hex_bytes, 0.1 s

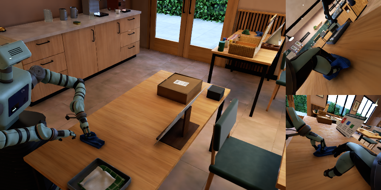R -404 861 991, -6 86 50, 96 -8 25, 54, tips 8 6 104, 17 76 105, 4 70 105. L -328 948 1109, 17 95 -25, -56 31 77, 4, tips 14 -30 104, 18 -47 106, 1 -46 105. Base. Camera 968, 1 50 87, 100 -2 0

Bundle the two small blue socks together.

8008008008008008005438008008008008008008008008008017F87FA800800800FE58008008007FC8167F2800800800800800800
